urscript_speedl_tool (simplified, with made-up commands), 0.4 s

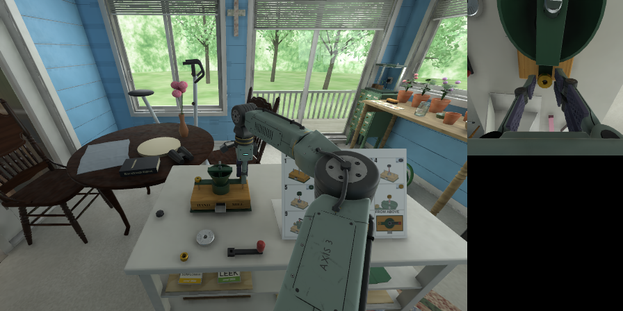R 37 427 584, 0 100 0, -10 0 100, 34. Base. Camera 551, 0 50 87, 100 0 0

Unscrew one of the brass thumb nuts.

speedl(in_tool([0.001, 0.000, 0.000, 0.00, 0.00, 1.12]), a=5)
rq_move(183)
set_base([0.000, 0.000, 0.000])
